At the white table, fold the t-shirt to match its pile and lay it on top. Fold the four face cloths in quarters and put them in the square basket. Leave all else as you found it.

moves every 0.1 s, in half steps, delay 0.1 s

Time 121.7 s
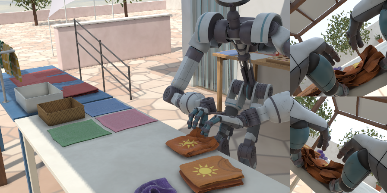C518 R553674647461561431470421447067t522514653i530603655m506599654e539677805 L567672624433561458552579533072t522491654i530398655m506399655e726623654

R501506502t500504500i500495500m500495500 L501506502i500505500m500505500
R501506502t500504500i500495500m500495500 L503504501t500496500i500505500m500505500
R501504502t500504500i500495500m500495500 L503504501t500496500i500505500m500506500
R499504503t500504500i500495500m500495500 L501506502t500496500i500505500m500506500
R499506503t499504500i500495500m500495500 L501506502t500496500i500505500m500506500
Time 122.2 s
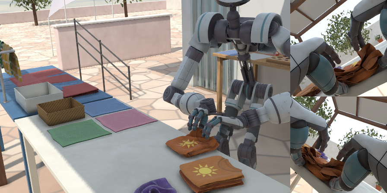C518 R553675648461562431470421447054t522519653i529596655m506592654e539677806 L568674624433561458552579533059t522486654i530406655m506407655e726624654

Rt499504500i500494500m500495500 L500506500t500495500i500506500m500506500
R501504502t500504500i500494500m500495500 L502506499t500495500i500505500m500506500
R501506502t500504500i500494500m500495500 L500506500t500495500i500506500m500506500
R499508503t500505500i500494500m500495500 L500506500t500494500i500506500m500506500e497496497
R498506501t500505500i500494500m500495500 L500506500t500494500i500506500m500506500
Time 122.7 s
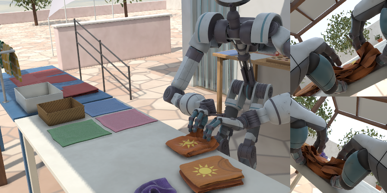C518 R553676649461561431470421447038t521526653i529585655m506583654e540677807 L568675624433562458552579533042t522479654i530416655m506418655e726624654

R498506501t500505500i500494500m500495500 L499506498t500494500i500506500m500506500
R499508503t500505500i500494500m500495500 L499508498t500499500i500506500m500506500
R499506503t500505500i500494500m500495500 L499508498i500506500m500506500
R498506501t500505500i500494500m500495500 L497510499i500506500m500506500
R498506501t500506500i500494500m500495500 L497510499i500506500m500506500
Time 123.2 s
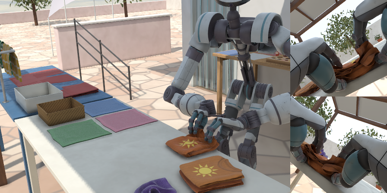C518 R553678649461561431470421447024t522532653i529577655m506576654e540678808 L569676625434562458552579533030t521475653i530424655m506427655e726624654

Rt500506500i500493500m500495500 Li500506500m500506500
Rt500506500i500493500m500495500 Li500506499m500506499
R499502498t500506500i500493500m500495500 Li500506499m500506499
Rt500507499i500492499m500495499 Li500506500m500506500
Rt500508500i500491499m500494500 Lm500505500
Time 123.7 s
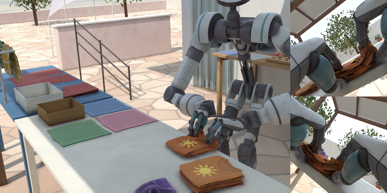C518 R553678649461561431470421447011t521538654i529568656m506569655e540678808 L569676625434562458552579533019t521474653i530433655m506436655e726624654

Rt500504499m500494500 Li500505500
Ri500497499m500494500 Lt500490499i500505498m500502499
Rt501514497i500492498m500496498 Lt501489499m500502499
Rt502529492i499484494m501493496 Li500503499m500502499
Rt504540485i499475489m501490493 Lt501491499i500502500
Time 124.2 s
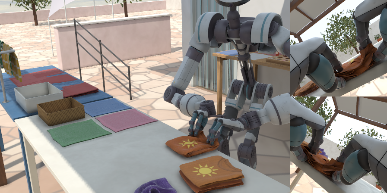C518 R553678649461561431470421447006t521539655i529565656m506565655e540678808 L569677625434562458553578533010t521471653i530440654m506440654e726624654

Rt505543482i498472487m501487493 Lt501491499
Li500503499m500501500
Lt501490499
R497504497t505543482
hold
Lt501490498i500502499
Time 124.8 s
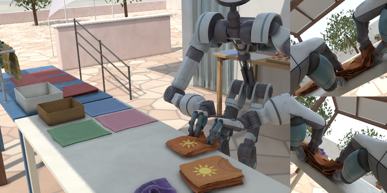C518 R553678649461561431470421447005t521539654i531564655m505565655e540678808 L569677625434562458553578533008t521470654i530441653m506441654e726624654

Rm501486493
hold
hold
Ri497473487m503487493
hold
hold
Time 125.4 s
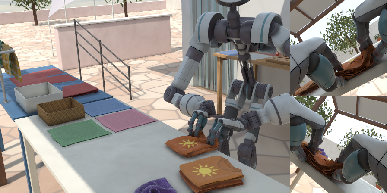C518 R553678649461561431470421447005t521539654i531564655m504565655e540678808 L569677625434562458553578533008t521470653i530442653m506441654e726624654

hold
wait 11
R499496498 L493496494
R500490500 L493490494
R500488500 L496486495
R500488500 L497484497
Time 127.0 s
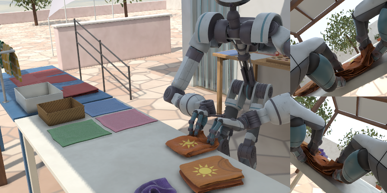C518 R553677649461561431470421447005t521539654i530564655m505565655e540678808 L569676625434562458553578533007t521469653i530442653m506441654e727623654

R500486500e491494495 L497484497t501490499i500502500
R500488500 L500488500t501492499i500504499
R500488500 L503488501t501491498m500502499
R500488500 L503488501t501489498i499506498
R500490500
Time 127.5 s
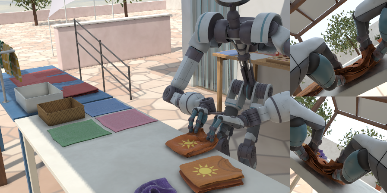C518 R553673649461561431470421447005t521539654i530564655m505565655e539677807 L569672625433561458552579533004t522465653i530441654m506441654e727622654

Lt501488497i499506497m501503498
L500500500t501486496i499507497
hold
Lt501485496i500509496m500504498
Lt501485496
Lt501483496i499510496
Lm500505498
Lt502482495i499511495
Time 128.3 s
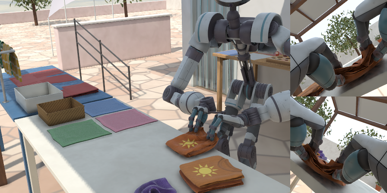C518 R553673649461561431470421447005t521539654i530564655m505565655e538677807 L569671625433561458552579533003t521464653i529440654m506441654e727622654

Lt502481494i500512495m501505497
Lt502480494i500512495m501505497
Lt502479494i499513495
R501500502 Lt502478493i498514494m500506497
R503498501 Lt502477493
Lt503475493i499514494m501506497
